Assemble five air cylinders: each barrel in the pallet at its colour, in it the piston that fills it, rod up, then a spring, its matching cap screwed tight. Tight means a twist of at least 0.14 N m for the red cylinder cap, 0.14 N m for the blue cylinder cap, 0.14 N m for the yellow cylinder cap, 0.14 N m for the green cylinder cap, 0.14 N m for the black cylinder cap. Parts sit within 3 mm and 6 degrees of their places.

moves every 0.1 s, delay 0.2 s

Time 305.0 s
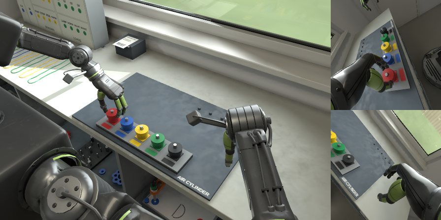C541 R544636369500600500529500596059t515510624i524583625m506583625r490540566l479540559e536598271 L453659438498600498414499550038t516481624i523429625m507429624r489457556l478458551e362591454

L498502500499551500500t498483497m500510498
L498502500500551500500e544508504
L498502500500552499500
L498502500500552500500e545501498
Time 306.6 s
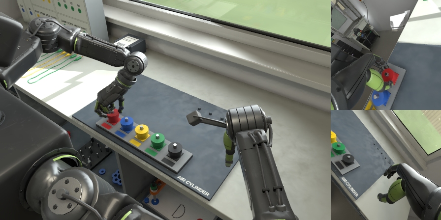C541 R544636369500600500529500596059t515510624i524583625m506583625r490540566l479540559e536597271 L452660438500600504596499527038t515482624i523429625m507428625r489457556l478458551e408591451

Lt500497500i500501500m500502500
L499500500t500502500i500498500m500499500
L499498500500499500500t500503500i500496500m501496500
L499497500500492500500t500506500i500493500m500492500r500500501l500500501
L499496500499483499500t500509500i500489500m500488500r500501502l500501503e495500502
L499496500499472499500t500505500i501492500m499492500r500502506e491499503
L499496501499463499500m499497500r500501504l501502505e485501505
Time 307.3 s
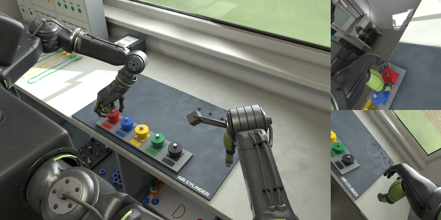C541 R544636369500600500529500596059t515510624i524583625m506583625r490540566l479540559e536597271 L452659438500600503592499539052t515488624i523421625m507420626r490458557l478459552e407591451

L499496501499456499500l500500503e478503507
L499496501499452499500r500500502l500500503e470503508
L498497500500451499500l500500502e464504508
L498498500500450499500r500500502e458500506
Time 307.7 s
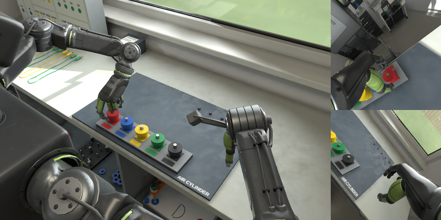C541 R544636369500600500529500596059t515510624i524583625m506583625r490540566l479540559e536598271 L453657438500600502550499586058t515490624i524417625m506416626r490459562l478460556e397592454

L498499499499449499500r500500502l501500501
L498499499499449499500r500500502l501500501e454498501
L498499500500450499500
L498499500500450499500r500500501l500501501e456492495
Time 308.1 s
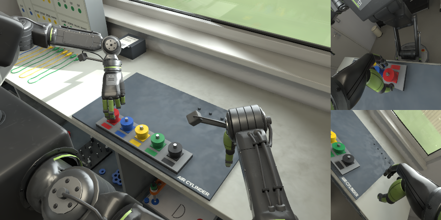C541 R544636369500600500529500596059t515510624i524583625m506583625r490540566l479540559e536598271 L452657438499600501476499597058t515490624i524417625m506417626r490459564l478460558e379591456

L499499499500452499500r500501501
L499499499500454499500
L499499499500461499500e481481492
L499498499500470500500
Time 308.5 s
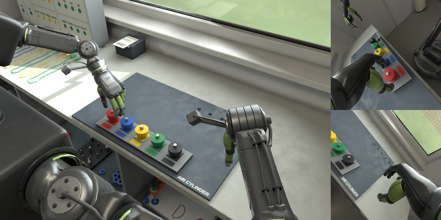C541 R544636369500600500529500596059t515510624i524583625m506583625r490540566l479540559e536597271 L452657438500600500417500556058t515490624i524417625m506417626r490460566l478461559e362587453

L499499499501474500500
L499500499501475500500
L499499498500475500500e501487496
L499499498499475500500e496505500
